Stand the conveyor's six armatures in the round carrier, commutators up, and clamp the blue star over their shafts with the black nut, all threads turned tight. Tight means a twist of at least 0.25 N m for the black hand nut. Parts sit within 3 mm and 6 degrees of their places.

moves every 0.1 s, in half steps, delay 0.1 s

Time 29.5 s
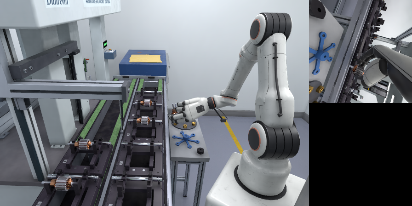C526 R536641502438535570426502433039t522537676i534597678m510597678r486560580l469560573e598522433

R531554586522524522500
R521550573518520515500
R506546559512514509500t502534489i498482495m498483494r500502499
R492538546507508505500
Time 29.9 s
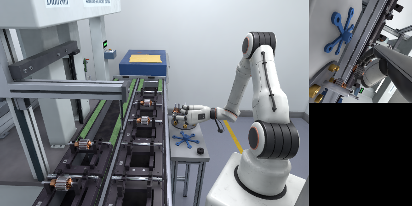C526 R542650518445518581417500444039t522537676i534597678m510597678r486560580l469560573e601538450

R483526531
R483516519
R488508507
R494502501
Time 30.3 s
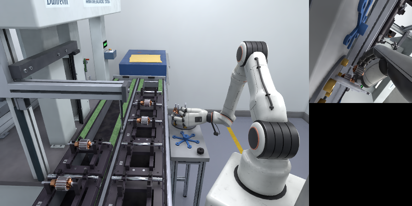C526 R540655525447516583416500446039t522537676i534597678m508597678r486561579l469560572e600543454

hold
hold
R494500497
R489504497502500499500
R492506498
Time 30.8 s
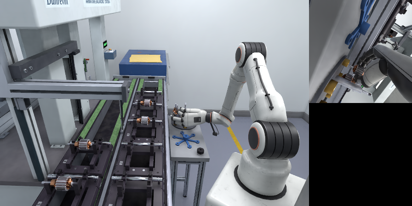C526 R538656525447516583416500446039t522537676i534597678m508597678r486561579l469560572e599544454

R496508498
R499510498t501534489m500483494
R499512498
R501514497
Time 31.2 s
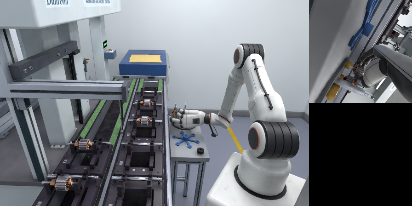C526 R538659525447516583416501446039t522537676i534597678m509597678r486561579l469560572e598546456

R501512497
hold
hold
hold
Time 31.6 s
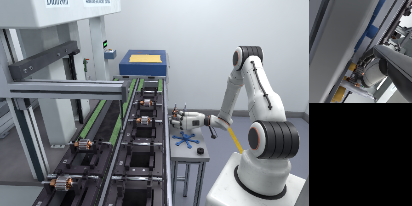C526 R538661525447516583416501446039t522537676i534597678m509597678r486561579l469560572e598548457

R501498497t500517496i499491498m499491497
Rt500499500i500499500m500499500
Ri500501500m500501500
Rt500499500i500502500m500502500
R499498498t499500500i500503500m500503500
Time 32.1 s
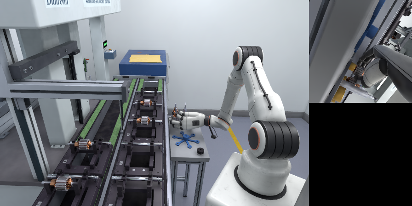C526 R538661525447516583416501446043t522534677i534599678m509599678r486561579l469560572e598548457

Rt499498500i500503500m500503500
Rt499493500i500506500m500506500r500498505l501497503
Rt500494500i500504500m500504500l500498504
Rt500496500r500497510l501497508
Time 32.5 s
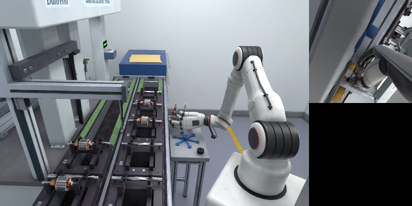C526 R537661525447516583416501446055t521528677i534604678m509604678r486559584l469557576e598548457

Rr500499506l500499505
R505494493r500500505
R512488484r500500503l500500502
R515478470501498502500l501500502
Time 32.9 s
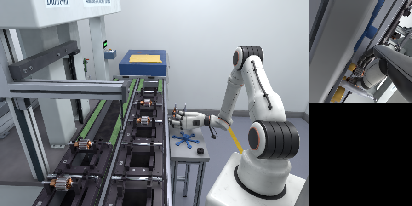C526 R539660524447516583416501446055t521528677i534604678m509604678r486559590l469556580e599547456

R517468461499496503500r500500503l501500502
R509460447497490502500r500499502l501500502
R495452438492482502500r500499502l500500502
R482446428488474503500
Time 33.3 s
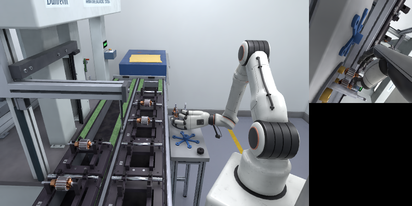C526 R540652513441517579420498440055t521528677i534604678m509604678r486558593l470556583e602539451

R471442417484464500500l500499501
R463442408480458498500l501499501
R465442403478456494500
R468442401480458489500
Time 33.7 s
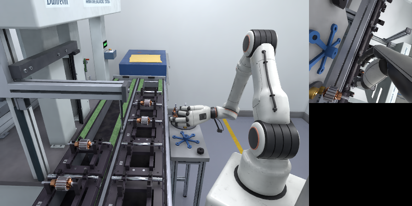C526 R532641493422528556439489422055t521528677i534604678m509604678r486557594l470555585e599528440

R471440397481458483500
R471440397485464478500
R470438395491468475500
R466440393495470475500t500495500i500506500m500506500
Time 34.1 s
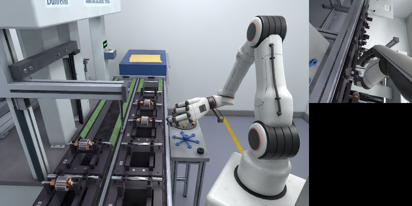C526 R525629469417546531459488410055t521528677i534604678m509604678r486557594l470555585e594515421

R462444393498474476500
R456448391499478475500
R455454390503480473500
R454458383507482473500
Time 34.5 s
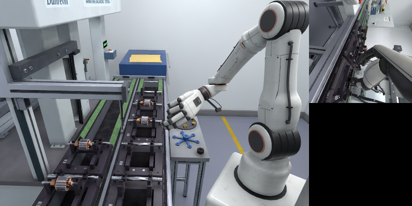C526 R517620446424562519472496404066t521523677i534610678m509610678r486557594l470555585e593506395

R453464382510484473500
R456468387509486476500
R461468396510490478500
R466470400511492482500
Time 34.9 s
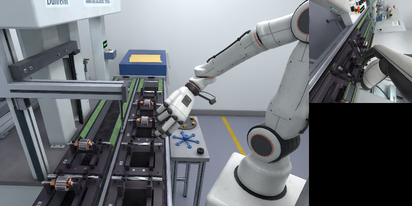C526 R507613420439576521481511403066t521523677i534610678m509610678r486557594l470555585e604505372

R467468402510492485500
R466468404511492487500
R466468404513494490500
R466470404511496491500
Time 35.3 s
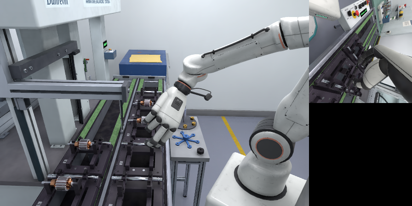C526 R500607399447580528486524404066t521523677i534610678m509610678r486557594l470555585e618508369

R464472405509496492500
R459480408508496491500
R453486410508496486500
R438492411511496482500
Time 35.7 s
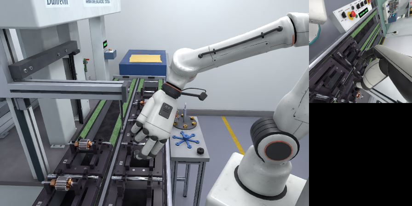C526 R491604381455582535491535407066t521523677i534610678m509610678r486557594l470555585e618507378

R420498412511498480500
R410502420510502478500
R406502432510504478500
R403502440509506479500
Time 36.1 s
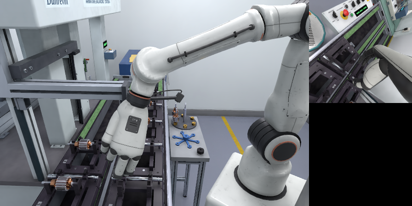C526 R475605367469585544495544410066t521523677i534610678m509610678r486557594l470555585e590505380

R406502448506508483500
R407502454504508484500
R412504463505508485500
R412506467505508485500
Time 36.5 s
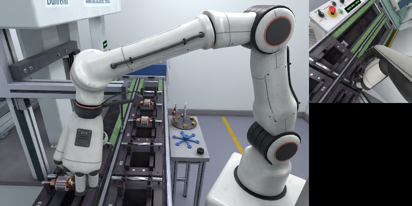C526 R455606358485586550496550413066t521523677i534610678m509610678r486557594l470555585e560513374

R417508472505510485500
R422514480506510487500
R431520489507508489500
R442528499506506490500
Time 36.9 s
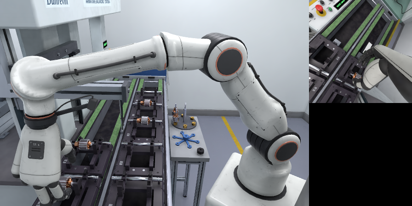C526 R438609354499584554497554416066t521523677i534610678m509610678r486557594l470555585e536530368

R454532508504504491500
R466536517505502493500
R478536522505502497500
R490528519
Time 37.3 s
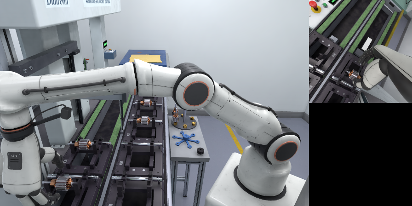C526 R430617357507582557498557418066t521523677i534610678m509610678r486557594l470555585e524546367

R499516514500500500500
R502508508
hold
hold
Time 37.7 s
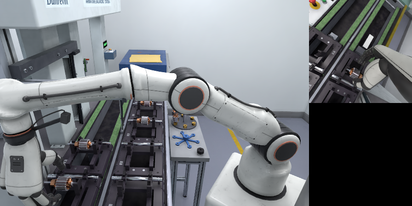C526 R430620359507582557498557418066t521523677i534610678m509610678r486557594l470555585e523547368

hold
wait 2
R505496504
hold
hold
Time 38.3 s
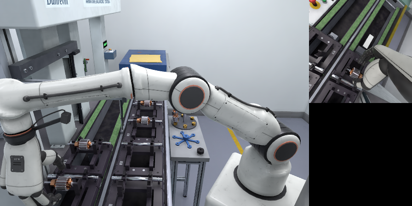C526 R430619359507582557498557418066t521523677i534610678m509610678r486557594l470555585e524546368

hold
R504508507
R505518513
R505524520
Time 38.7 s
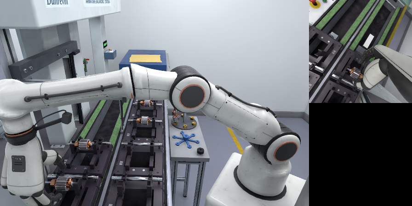C526 R430622361507582557498557418066t521523677i534610678m509610678r486557594l470555585e524546368

R505526520501500502500t500504500i500497500m500497500
R505524520t500510500i500491500m500491500
R503516514t500513500i500488500m500488500
R502508508t500511500i500488500m500488500
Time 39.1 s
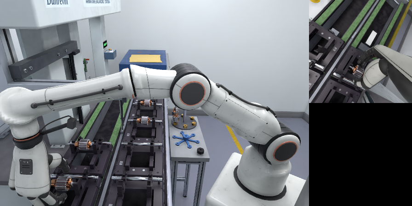C526 R430627365506582557498558418046t521534677i534600678m509601678r486557594l470555585e524545370

Rt500510500i500489500m500489500
Rt500500499i499499499m500499499
Rt501513496i498495498m499494497r500500497l500501497
R504494502t503527491i498489496m499488494r500500496l501500496
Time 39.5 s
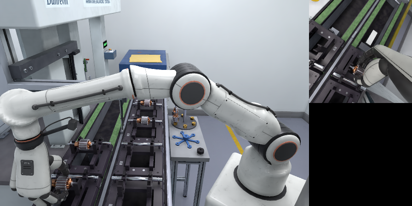C526 R431628365506582557498558418042t521535676i534598678m509599678r486557593l470555584e524545370

R504484502500500500500t503532490i498484496m499485494r500500496l501501496
R505472501t503530491m500484494r500500496l501501496
R510458497t503531491i498481496m499482494r500500496l501501496
R514448488498498504500r500500496
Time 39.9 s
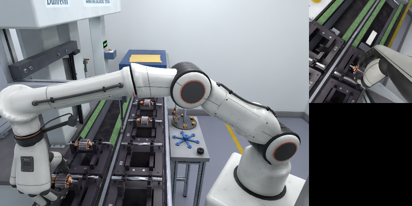C526 R431622364506582557498557418039t521538676i533598678m509598678r486557587l470557578e525543370

R528442477496498509500i498482495m499482494r499501496l500501497
R544440468495498515500t503532490r499501496l500501497
R560446468492496518500
R568456475493494520500r500501497l500501497
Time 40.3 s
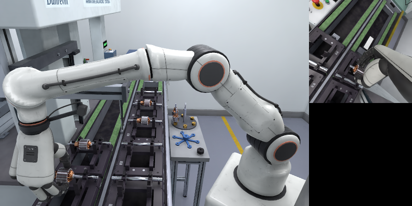C526 R439612358497584554494554416039t521537676i533597678m509598678r486558583l470558575e539527370

R575466487493494520500
R581472497493494520500
R587476508492494518500r500502498l500501499
R594480520492492518500
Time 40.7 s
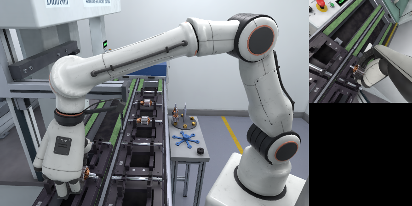C526 R457606357479584549490548413039t521537676i533597678m509598678r486559580l469559573e564511374

R598486534492492518500
R602488550493492516500r499502499
R605488567492492514500
R601490580493494511500
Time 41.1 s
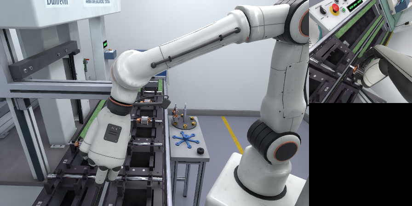C526 R475604366465583543490542410039t521537676i533597678m509598678r486561579l469560572e595505380

R597492592491496508500
R585492596489496504500
R572492597489498502500
R562494600488498500500
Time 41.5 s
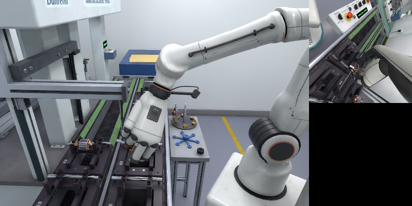C526 R495603388457584533491532406039t521537676i533597678m509597678r486561579l469560572e617507377

R552498602487498498500
R544502604486500496500
R538506607487502494500
R539510612486502496500
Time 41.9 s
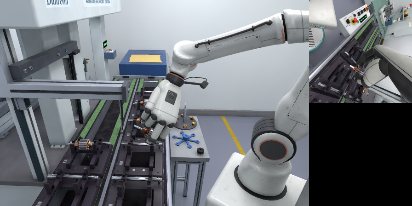C526 R505604409456587522492520402039t521537676i533597678m509597678r486561579l469560572e613507371

R541512615486502499500
R544516620486504503500
R547520623488504507500
R551524621490506510500
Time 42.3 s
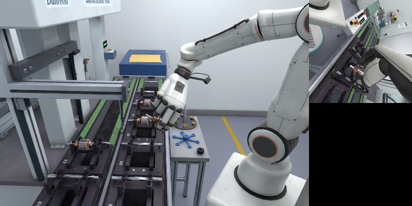C526 R513607430452587512490509401039t521537676i533597678m509597678r486561579l469560572e599505379

R551528621492508514500
R552532618497508518500
R552536615501510522500t501533490
R552542615505512525500
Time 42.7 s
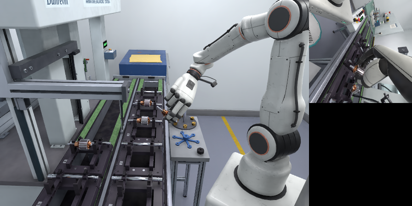C526 R525614458438577512482501402039t521537676i533597678m509597678r486561579l469560572e592506397

R550544612506512527500
R548548611508514530500
R549552610508514534500
R548554608510516538500
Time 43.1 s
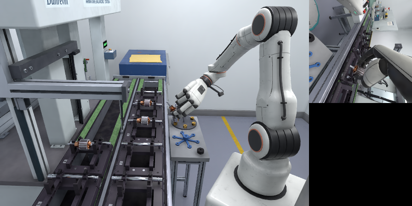C526 R535624482422559521474499404039t521537676i533597678m509597678r486561579l469560572e594514420

R553558608513518543500
R554560603516520544500
R557564596518522543500
R556564585518524540500
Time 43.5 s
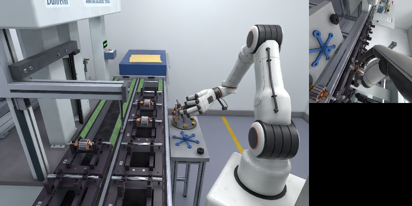C526 R544634501412532535463498407039t521537676i533597678m509597678r486561579l469560572e604531443

R552568571519524533500
R545568555518520527500
R528562537513516518500
R514558524508512509500
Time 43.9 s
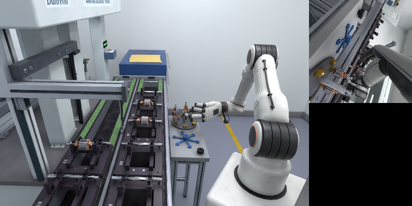C526 R553647515413509549451499413039t521537676i533597678m509597678r486561579l469560572e613550456

R503546512505506504500
R499532505
R497520502
hold
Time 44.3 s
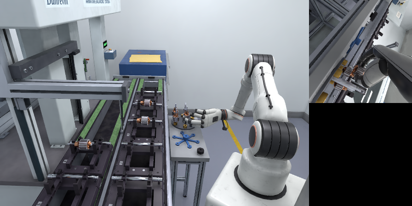C526 R553655517414506551449500414039t521537676i533596678m509597678r486561579l469560572e614557460

R499500498
hold
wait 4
R498498497
hold
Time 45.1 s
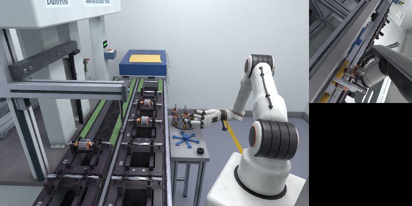C526 R553655517415506552448500414039t521537676i533596678m509597678r486561579l469560572e614557460

hold
hold
R501504497498500501500
R502512496497500502500
R502514496
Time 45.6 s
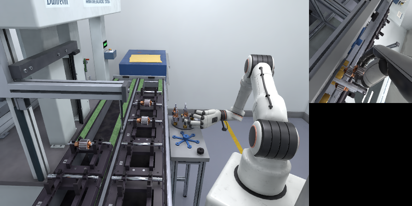C526 R553656517414507551448499414039t521537676i533596678m509597678r486561579l469560572e614559461

R500510496
R498510497
R499512498
R502514499
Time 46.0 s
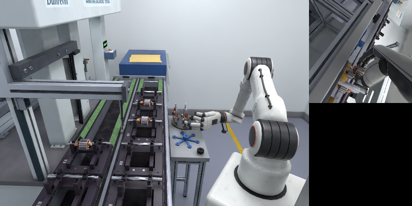C526 R553660517414506551448498414039t521537676i533596678m509597678r486561579l469560572e614561462

R501512497
R501506497
hold
hold
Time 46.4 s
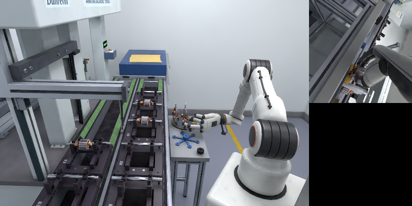C526 R553662517414506551448498414039t521537676i533597678m509597678r486561579l469560572e614563462

hold
R499498498t500517496i499492498m500492497
Rt500501500i500499500m500499500
Rt500499500i500501500m500501500
Rt500499500i500502500m500502500
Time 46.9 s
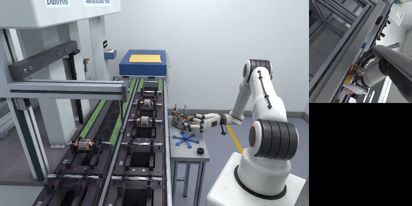C526 R553662517414507551448498414043t521534676i534598678m509599678r486561579l469560572e614563462

Rt500499500i500502500m500502500
Rt500498500i500503500m500502500
Rt500493500i500506500m500506500r500498505l501497503
Rt500494500m500505500l500498504
Rt500496500i500503500m500503500r500497510l501497508
